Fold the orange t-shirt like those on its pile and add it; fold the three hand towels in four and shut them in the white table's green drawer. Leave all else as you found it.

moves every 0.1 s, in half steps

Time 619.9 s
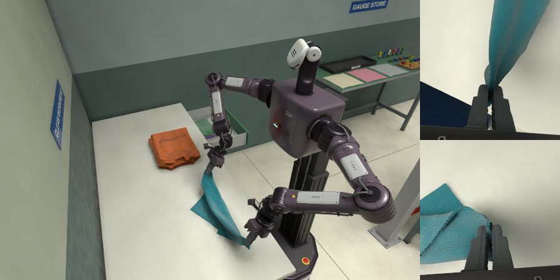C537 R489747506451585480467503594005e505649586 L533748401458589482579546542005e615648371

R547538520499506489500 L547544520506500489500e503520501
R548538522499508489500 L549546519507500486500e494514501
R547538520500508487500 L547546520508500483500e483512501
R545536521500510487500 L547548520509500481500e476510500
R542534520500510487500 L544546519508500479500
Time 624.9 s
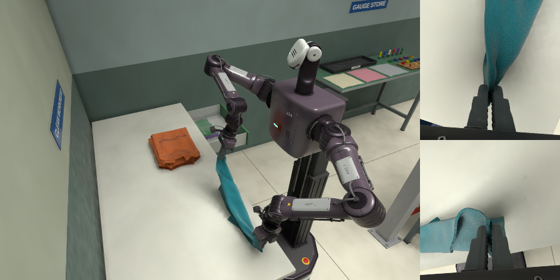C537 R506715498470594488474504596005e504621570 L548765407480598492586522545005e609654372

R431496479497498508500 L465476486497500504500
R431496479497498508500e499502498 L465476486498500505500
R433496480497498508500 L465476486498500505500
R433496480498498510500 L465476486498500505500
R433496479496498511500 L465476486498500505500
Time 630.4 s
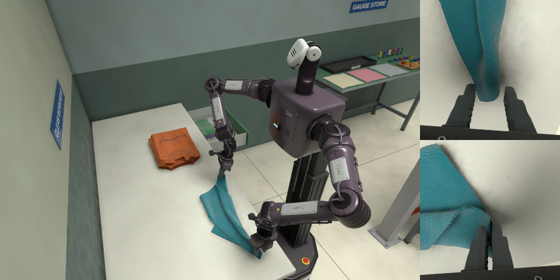C537 R508762514476597490481506598005e504655583 L549773406494600497588507546034e601657373

L502482499501494497500
L503462496504486494500
L500446496506478493500
L498440496505472491500
L497456499504468494500
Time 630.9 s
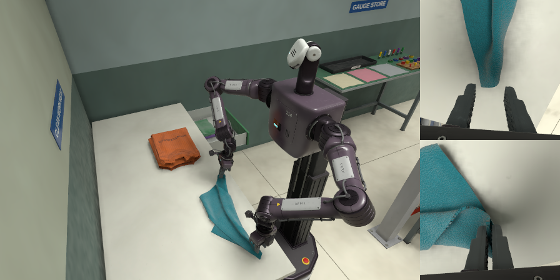C537 R508762514476597490481506598005e504655583 L549763405499600500580501560034e603653372

L493478503501466497500
L490488507499466498500
L485490509500466500500e478496504
L480490509500466500500
L476488511500468500500
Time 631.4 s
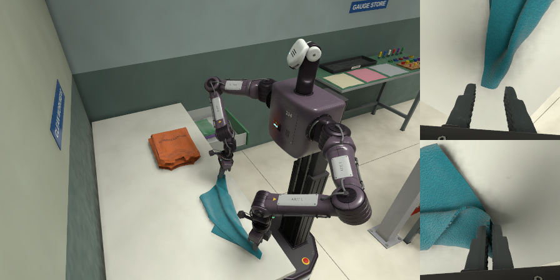C537 R508762514476597490481506598005e504655583 L545759406500600501559500580034e600652373

L474488515500468500500
L471488518500466500500
L471490518500466500500
L468490517500468500500
L466490518500468500500
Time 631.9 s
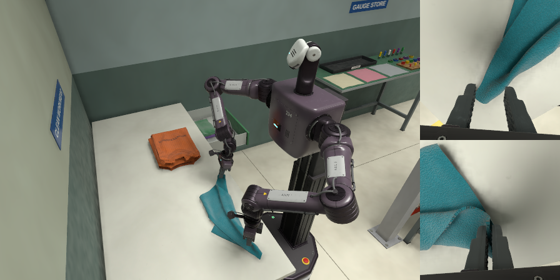C537 R508762514476597490481506598005e504655583 L537756410500600501531499595034e592653375

L467492520498466501500
L468492522498466501500
L469492519500466500500
L469494519500468500500
L472496520500468500500
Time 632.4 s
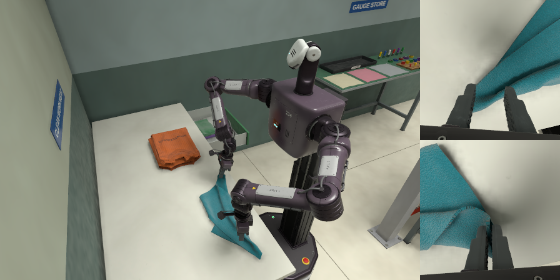C537 R508762514476597490481506598005e504655583 L527754416500600500496500600034e583655379

L474496519501466502500
L474498519501466502500
L472500520500468500500e464506521
L472502520500468500500e465502521
L473504522498466501500e466508522
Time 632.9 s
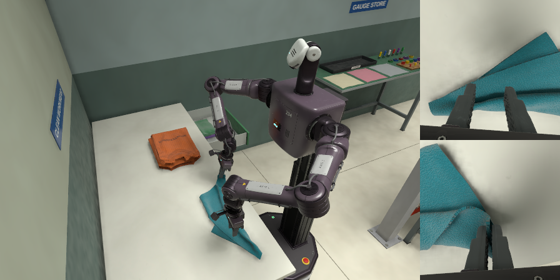C537 R508762514476597490481506598005e504655583 L519754420500600501468500595034e575656383

L472508524500466500500
L472510524500468500500
L473512523500468500500
L473514523501466502500
L473518523499466503500
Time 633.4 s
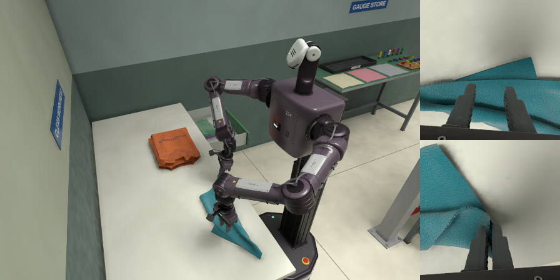C537 R508762514476597490481506598005e504655583 L510758427500600501437500577034e568661389

L473520523498466501500
L473520523500466500500
L476524524500468500500
L478524524500470500500
L483520519501474502500
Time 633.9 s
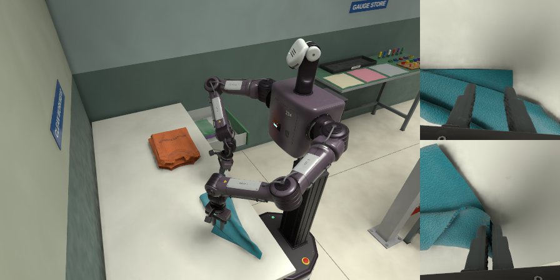C537 R508762514476597490481506598005e504655583 L503764434501600500416500554034e561667398

L487512515501480502500
L495506509
hold
hold
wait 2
L504498498
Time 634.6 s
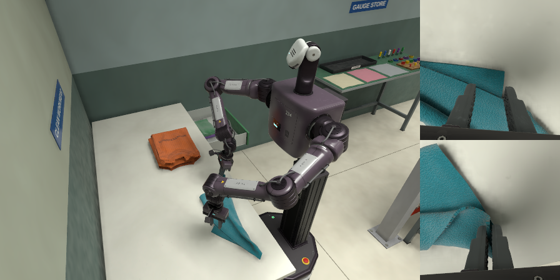C537 R508762514476597490481506598005e504655583 L501766436500600500411500546034e559669401

hold
L504498498
hold
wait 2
L505512497498502501497
L509526496498504501500
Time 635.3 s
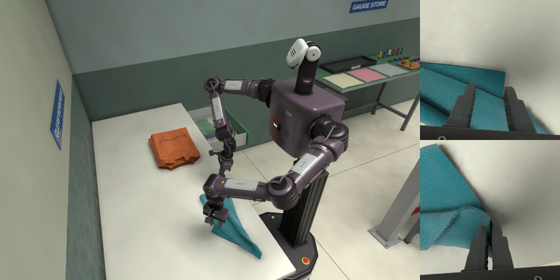C537 R508762514476597490481506598005e504655583 L501767436500600500412500547034e560669400

L510532498500506500500
L508530498500506500500
L504532498
L502530499
L504518498
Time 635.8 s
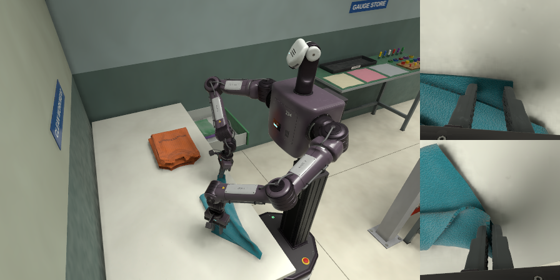C537 R508762514476597490481506598005e504655583 L502776435500600500413500550031e560673403

hold
L502498499500500500497
L503498501500500500496
hold
L502500499
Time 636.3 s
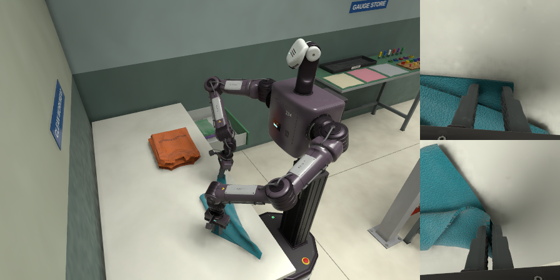C537 R508762514476597490481506598005e504655583 L502777436500600500413500550027e560673403

L502502499
L504504500
L504506498
L502506499500500500503
L504506500
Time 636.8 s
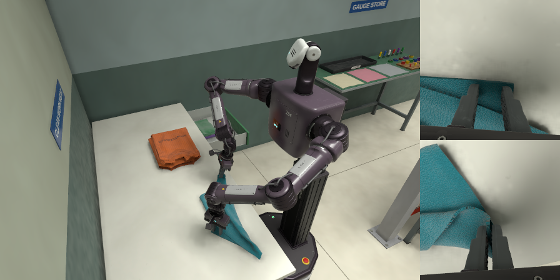C537 R508762514476597490481506598005e504655583 L502778435500600500413500550027e559674403

hold
hold
hold
L504506498500500500493
L504504498
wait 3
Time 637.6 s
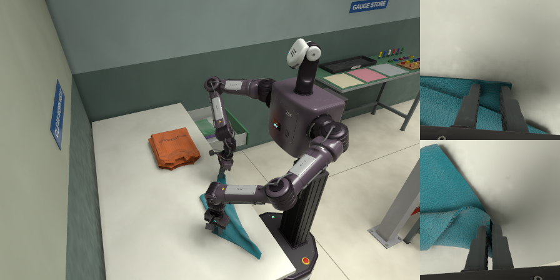C537 R508762514476597490481506598005e504655583 L502778436500600500413500550022e559674403

hold
L504506498500500500492
hold
L504504500500500500494
hold
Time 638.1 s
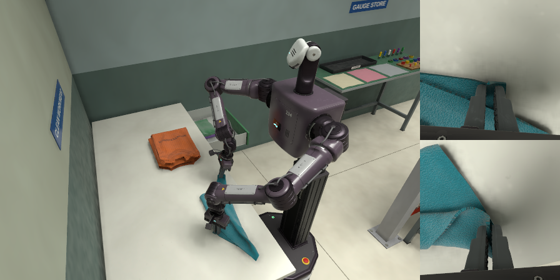C537 R508762514476597490481506598005e504655583 L502778436500600499414500550009e559674403

L504506498500500500497
hold
L506504499500500500497
hold
hold
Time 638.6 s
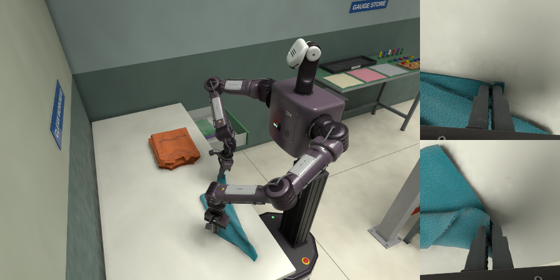C537 R508762514476597490481506598005e504655583 L502778436500600500414500550003e559674403

L505506497
hold
hold
L504504498
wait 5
R497492495501498502500 L504492494499494503500
R491482491500498504500 L504478489498488505500
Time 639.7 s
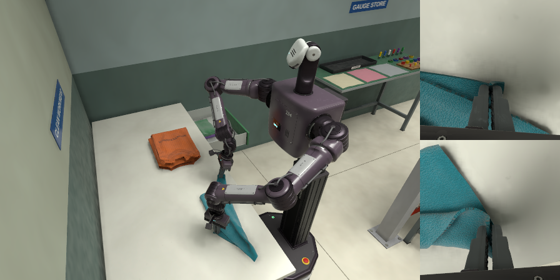C537 R508762514476597490480506598005e504655583 L502777435499600499413500549003e560674403

R484472485500496504500 L501460484500484509500
R479466483501496506500 L501444479500480509500
R475460481499496507500 L501440479498478510500
R474458481499496507500 L501442479498478510500
R471458480501496506500 L501440479498478510500
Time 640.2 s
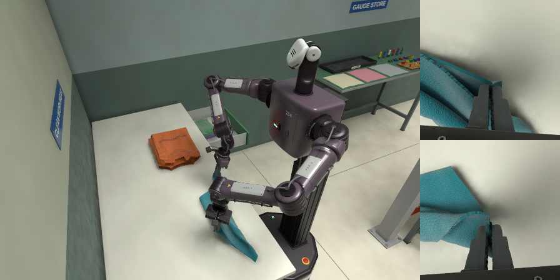C537 R501752509471595488476505597005e503651582 L502763430491600497406492532003e566668394

R473458480501496506500 L501440478498480510500
R471456480499496507500 L501442478499480512500
R471454480500494509500e496476491 L501442478500480513500
R468452480498494510500e493472490 L501442478500482513500
R466452479498494510500 L500440476499482516500
